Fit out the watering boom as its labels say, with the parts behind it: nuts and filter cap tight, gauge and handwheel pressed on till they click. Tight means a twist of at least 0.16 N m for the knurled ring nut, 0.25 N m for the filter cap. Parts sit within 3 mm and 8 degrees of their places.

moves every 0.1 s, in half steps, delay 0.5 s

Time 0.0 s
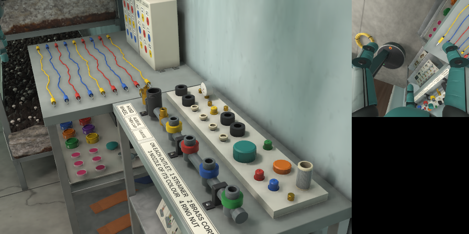C528 R355592526500600500593500537148t500416653i573542653m427542653e387544469

hold
R506506502502498500500t500506500i495497500m505497500
R518516508508494500500t500512500i490494500m510494500
R532528514512488498500t500511500i490494500m510494500
R542534519516482498500t500508500i491495500m509495500
R554544523522476498500t500506500i491495500m509495500
R568552527528472496500t500505500i491495500m509495500
R588558527534464494500t500506500i491495500m509495500
R604560527540458492500t500507500i491495500m509495500
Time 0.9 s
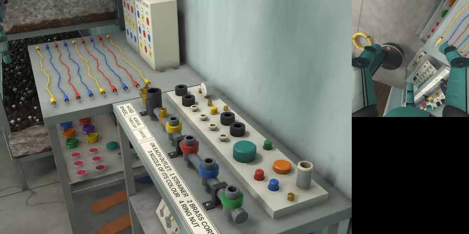C528 R359595528500600505591498541130t500427653i563537653m437537653e389546468

R614558521544452491500t500508500i490494500m510494500
R618550513544450487500t500508500i490494500m510494500
R618540501542450485500t500508500i490494500m510494500
R616532491540450480500t500508500i490494500m510494500
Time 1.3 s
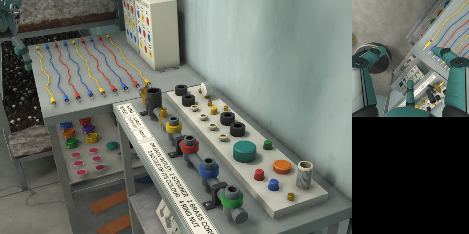C528 R372605534500597524581487557108t500434653i553530653m447530653e396556465

R612524477536448478500t500508500i489494500m511494500
R610516465532448474500t500510500i495497500m505497500
R607510453530450472500t500512500i495497500m505497500
R605508441526450470500t500512500
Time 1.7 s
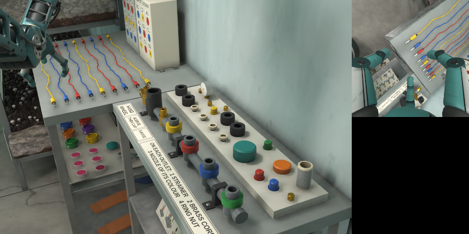C528 R396615538494586551556461573083t500445653i541524653m459524653e408572456

R599506429522450468500t500505499i491495498m509495498
R597504419518452464500t500515495i478488491m521488491
R593502407512452462500t500504499i497498499m503498499
R589502399506452460500t500500501i508505502m492504502
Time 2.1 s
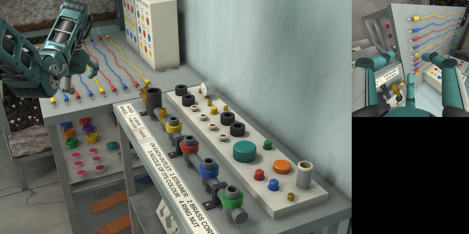C528 R419619532485573567520436574061t500457653i532518653m468518653e418583444

R583502389500454460500
R577502383496456460500
R569502379490460462500
R563502379486462464500t500499500
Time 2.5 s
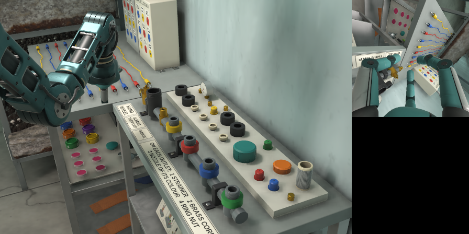C528 R437620518478568570484426566031t500470650i518510648m482510648e423590433

R555500379482466466500
R552500377478468468500
R546498375474470470500
R542494371470470472500
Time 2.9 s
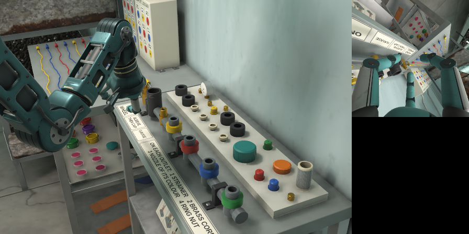C528 R456620491477575562441439553051t500466652i529517652m471517652e426597417

R536492368466472474500
R530490370464474476500
R521488380466478480500
R517486394468482484500
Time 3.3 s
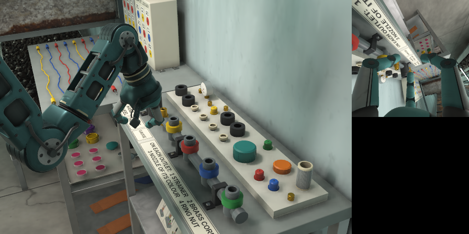C528 R467620468482586548420459544052t500466652i530517652m471517652e425599410

R511486408470486488500
R507488420474488492500
R505490440480490494500
R502492462486494496500
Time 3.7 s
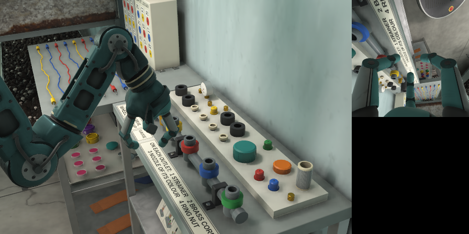C528 R475619438493597522407486533052t500466652i530517652m471517652e421602400

R500496480492498498500
hold
hold
hold
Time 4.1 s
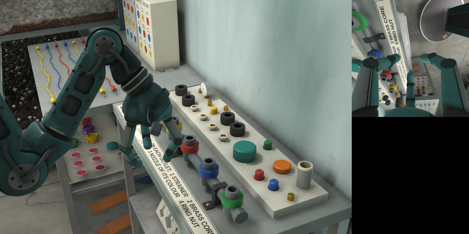C528 R477616420499600504403498526052t500466652i530517652m471517652e419603397

hold
B500500501
B500500506
B500500517
B500500530
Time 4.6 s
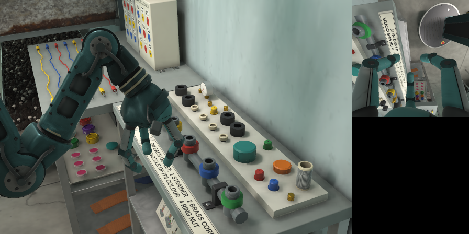C528 R477615417500600500403500525052t500466652i530517652m471517652e418603396

R498500502 B500500541
B500500551
B500500560
R500500502 B500500568
R500500502500498500500 B500500574
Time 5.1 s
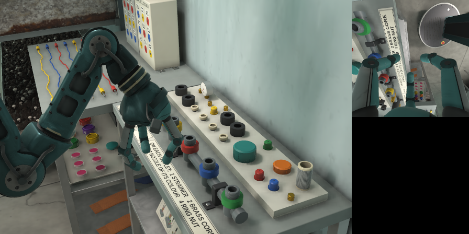C528 R475615421500600500402500521052t500466652i530517652m471517652e418603398

B500500579
B500500582
B500500583
B500500582
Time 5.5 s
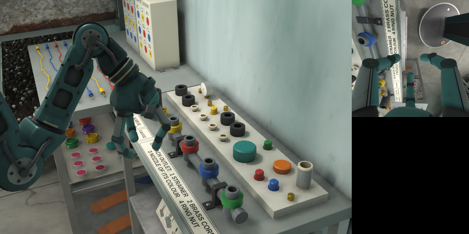C528 R469615433500600500400500507052t500466652i530517652m471517652e416603401

B500500581
B500500577
B500500571
B500500563
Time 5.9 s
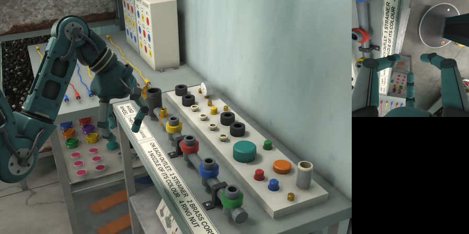C528 R453616452500600500402500481052t500466652i530517652m471517652e409603408

B500500556
B500500546
B500500535
R502500498 B500500523
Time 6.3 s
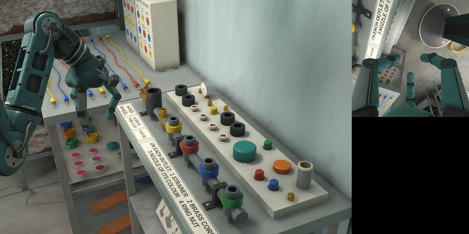C528 R436616465500600500409500460052t500466652i530517652m471517652e403603412

B500500511
R502500498500502500500 B505500504
R502500500 B516500502
B532500504
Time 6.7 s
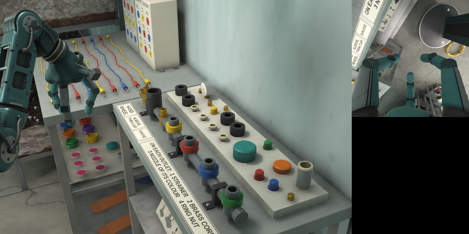C528 R424616470500600500415500447052t500466652i530517652m471517652e399603414

B545500506
B556500508
B562501510
B564501510
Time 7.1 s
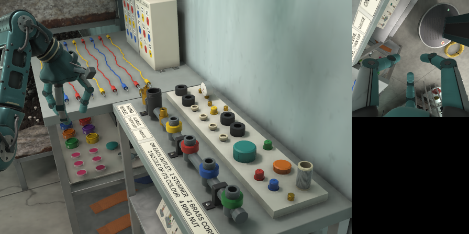C528 R423615471500600501416500446052t500466652i530517652m471517652e398603414

B560501509
B553500506
B543500506
B529500504
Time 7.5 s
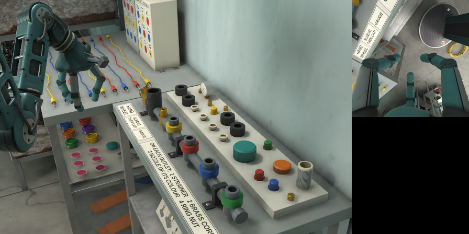C528 R429616494500600500417500444052t500466652i530517652m471517652e406603436

B514500503
hold
hold
hold
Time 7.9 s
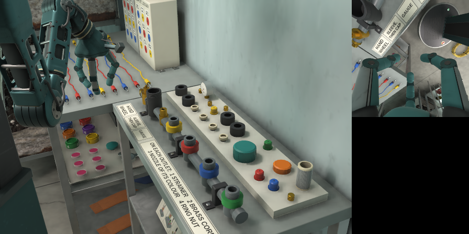C528 R435616517500600500418500443052t500466652i530517652m471517652e413603458

hold
hold
hold
hold
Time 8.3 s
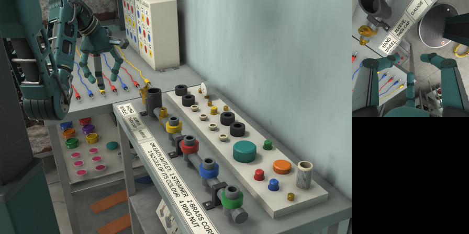C528 R435615519500600500418500442052t500466652i530517652m471517652e414603461

hold
hold
hold
R510502496
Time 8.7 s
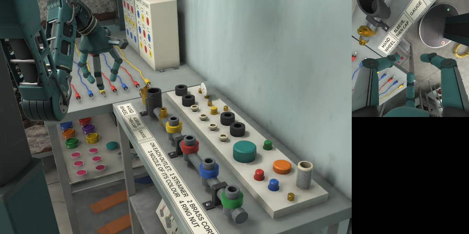C528 R435616520500600500418500442052t500466652i530517652m471517652e414603461

R520502486500502500500
R536502472500506500500
R550502461500508500500
R569504447500510500500
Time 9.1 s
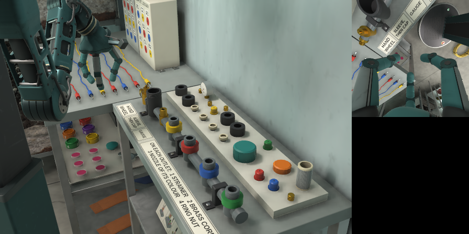C528 R435615519500600500418500442052t500466652i530517652m471517652e414603461

R583506439500514500500
R593508433498516500500
R595506431500518498500
R595506431500520498500
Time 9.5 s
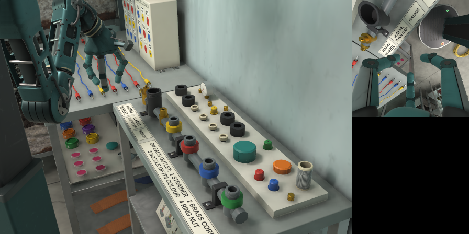C528 R442616514500600500417500445052t500466652i530517652m471517652e414603458

R595506431500524498500
R595506431498526498500
R595508431498528498500
R595508431498532498500
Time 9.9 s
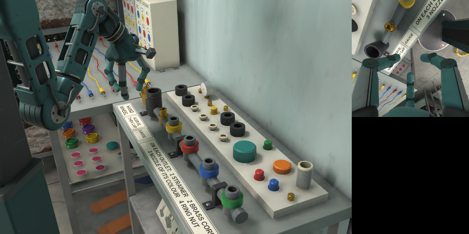C528 R460617501499600500411499454052t500466652i530517652m471517652e416603453

R595506431500534500500
R597506431500534500500
R597506429498532498500
R597506431498528498500
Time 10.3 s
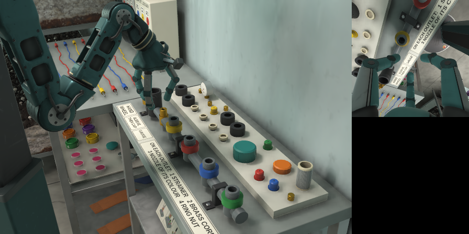C528 R480619487500600500404500471052t500466652i530517652m471517652e421603454

R595506431498522498500
R595506431498518498500
R595508431498518498500
R595508433500518498500
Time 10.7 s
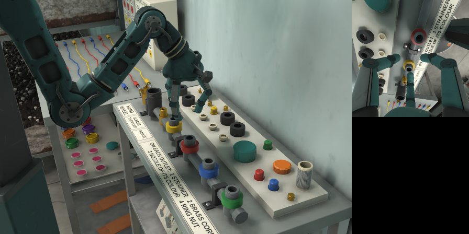C528 R500620473499600501400499494052t500466652i530517652m471517652e432601455

R595508433500518498500
R597508431498518498500
R597508431498516498500
R593508435500514498500
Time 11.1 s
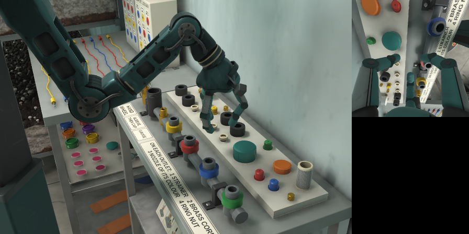C528 R519622458499600500400499509052t500466652i530517652m471517652e445597452

R589510439500514498500
R577510447498512498500
R565508457498508498500
R548508469500506498500
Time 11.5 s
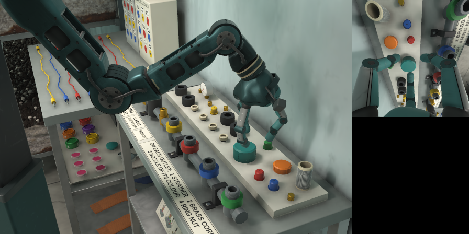C528 R539624444499600500402499521052t500466652i530517652m471517652e460589448

R534508478
R518508488
R510504496
R504502500
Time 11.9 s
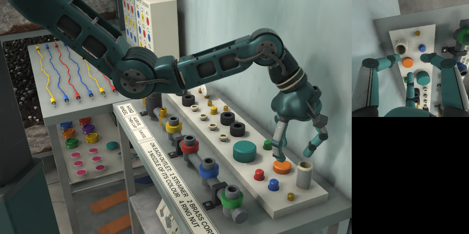C528 R555626432499600500404499529052t500466652i530517652m471517652e473577443

hold
hold
hold
R496508502t500505500i496498500m504498500
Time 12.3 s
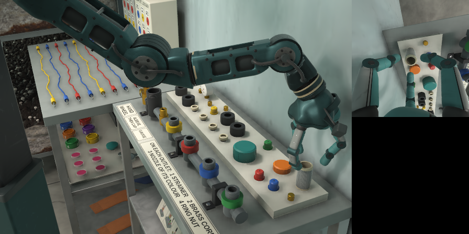C528 R560627429499600501405499531052t500466652i530517652m471517652e478572441

R494516502
R496522502i496498500
R500520502t500508498i490494497m510494497
R500514502t500501500i499499500m501500500
R500510500
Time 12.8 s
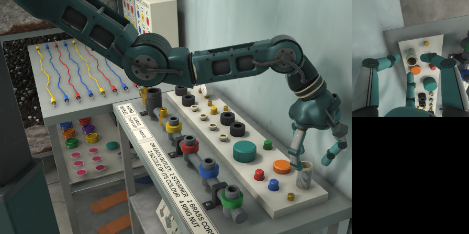C528 R560628429500600500405500530050t500467652i529517652m471517652e478572441

Rt500497501
Rm498501501
hold
hold
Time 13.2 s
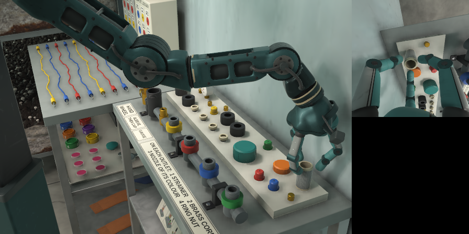C528 R560632429500600500405500530034t500474651i522512651m478512651e477573441

Rt500502500i498499500m502499500
Rt500504500i496498500m504497500
Rt500504500
Rt500504500i496498500m504497500
Rm503498499
Rt500505498i493496497m508496497
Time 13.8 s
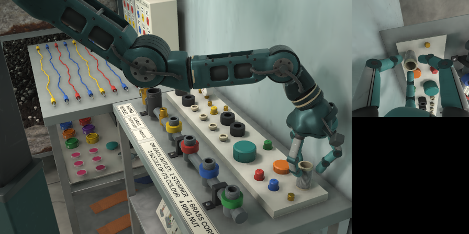C528 R560633429500600500405500530041t500472652i525514652m475515653e477573441

R500498500t500501500i499500500m501499500
R498490502t500504499i495497498m505497498
R494480506t500508497i490494496m510494496
R482472520498498500500t500510496i487493494m513492494
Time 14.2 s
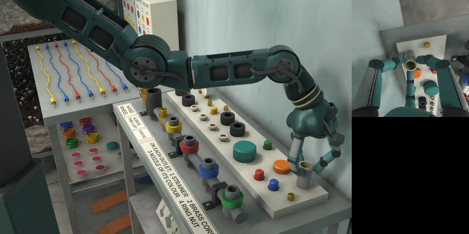C528 R560633429500600500405500530030t500477652i520512652m480512652e477573441

R470466536m512493494
R451466555500496500500t500508497i489494495m511494495
R439468569500494500500i490494495m510494495
R429474577500494502500t500507497i491495496m509495496
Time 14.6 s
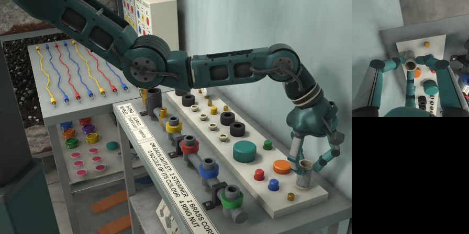C528 R559631429500600500405500530027t500478652i519511652m481511652e477574441

R427476581500494502500
R425478585500492502500
R425482585500490502500i492495496
R427484585502490502500
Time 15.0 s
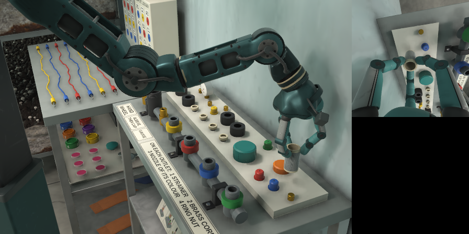C528 R550624440501600500404501528026t500478652i519511652m482510652e469582447

R425484585502492502500
R425486585500492502500
R425488585500490502500i491494496
R427488585500490502500
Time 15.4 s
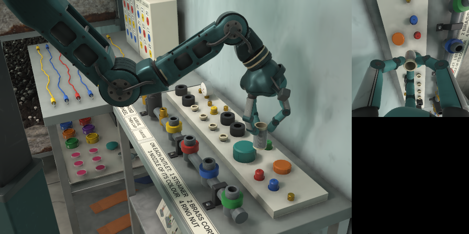C528 R535619457501600499403501522026t500478652i519511652m482511652e458590454

R425488585500490502500
R425488585500490500500
R425488583500492500500
R427488585502492502500
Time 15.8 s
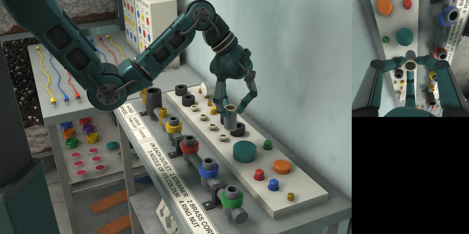C528 R519616474500600500401501516026t500478652i519511652m482511652e449594460

R427490585502492502500
R427490585500492502500
R427490583500492502500
R427492583500492502500
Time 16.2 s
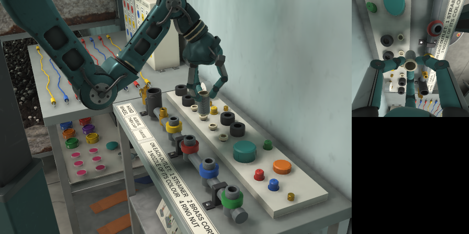C528 R504614491501600499400501510026t500478652i519511652m482511652e441596466

R431494577500494500500
R441496565500496500500
R453496553
R466500540502498502500
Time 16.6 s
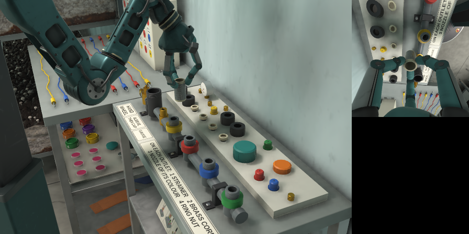C528 R488611509500600500400500504026t500478652i519511652m482511652e436596473

R476502528
R486504516
R494504508
hold
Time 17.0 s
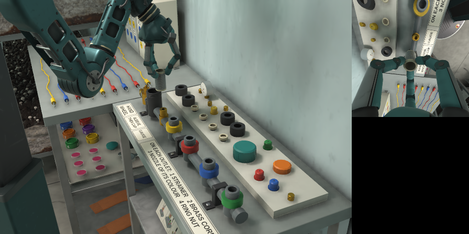C528 R476610523501600499400501501026t500478652i519511652m482511652e431595480

hold
R500500500
hold
R500502500
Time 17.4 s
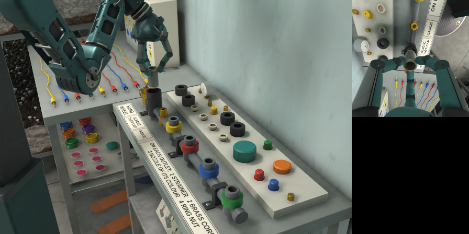C528 R472611527500600500400500500026t500478652i519511652m482511652e430595481

R500510500
R500520500
R498524500
R498526500
R500526500
R500526500
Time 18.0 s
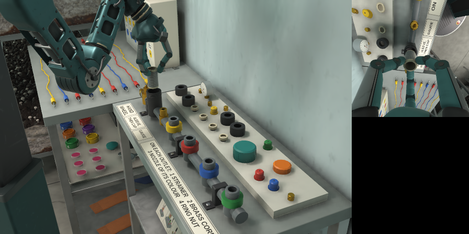C528 R472612527500600500400500500026t500478652i519511652m482511652e430595481

R500526500
R500526500
R500524500
R500524500
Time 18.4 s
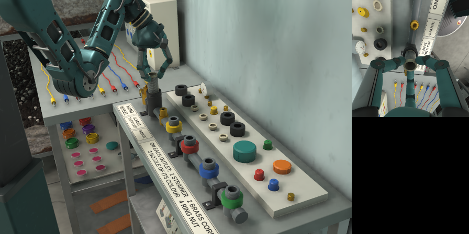C528 R472617527500600500400500500026t500478652i519511652m482511652e428596479

R500520500
R500514500i491494496
R500506500i491494496
Ri492494496
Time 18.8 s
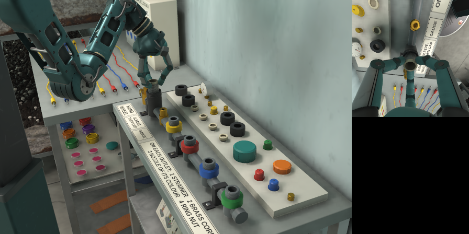C528 R472623527500600500400500500026t500478652i519511652m482511652e427597476

Ri491493496
Ri491493496
Rt500506498i493495497m507496497
Rt500502499i498498499m503498499
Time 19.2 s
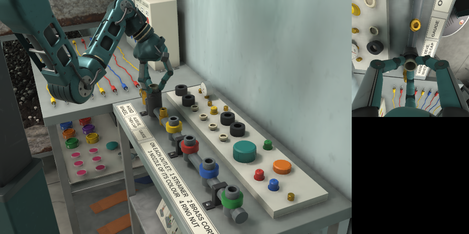C528 R472626527500600500400500500026t500478652i519511652m482510652e426598475

Rt500499500i501500500m499500500
Rt500499500i501501500m499501500
Rt500498500i502501500m498501500
R500502500498498500500t500498500i502501500m498501500
R500500500t500495500i506503501m494503500
R500492500500500500500t500491500i512507501m491505500
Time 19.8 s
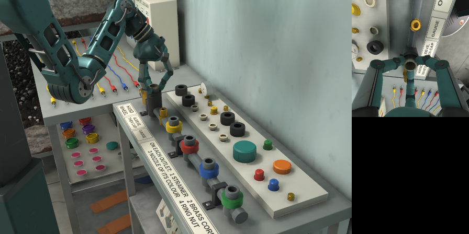C528 R472626527500600500400500500028t500477652i519511652m481511652e426598475

R502480498i513507501
R510468488500502500500t500495500i506504500
R522462476500502500500i501500500
R543468457500504500500
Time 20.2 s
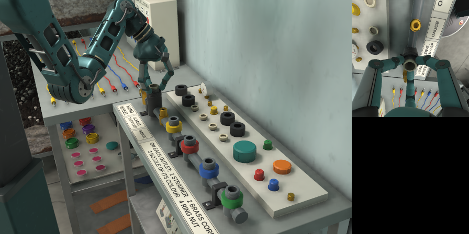C528 R472626527500600499400500499033t500474652i521512651m478513652e426598475

R561480439500504500500
R573492425500504500500
R577502421500504500500
R577508419500506500500
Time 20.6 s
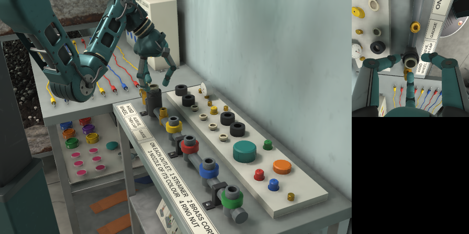C528 R473621525500600500400500500052t500466652i531518652m471517652e427597476

R577512419500506498500
R577514421500506498500
R577516421498506498500
R577518423498508500500
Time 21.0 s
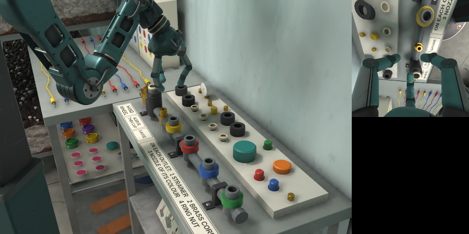C528 R488618511500600500400500503052t500466652i530517652m471517652e433597471

R577520421500508500500
R577520421500506498500
R575522421500506498500
R575522423500506498500
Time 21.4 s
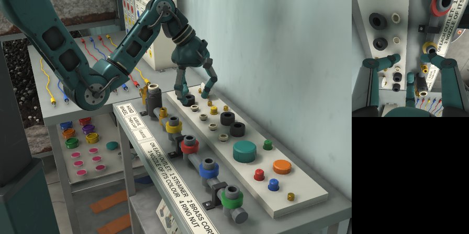C528 R504621494500600500400500508052t500466652i530517652m471517652e439597465

R577522423500506498500
R577522423498506498500
R575522423498506498500
R573524425500504498500
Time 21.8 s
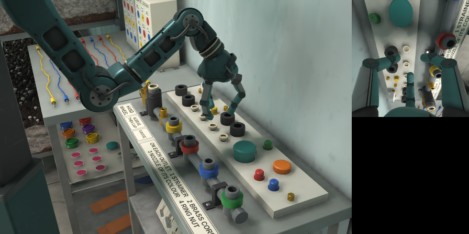C528 R520625478499600500401499512052t500466652i530517652m471517652e447595460

R567524429500504498500
R557520441
R547518453500502498500
R534516466
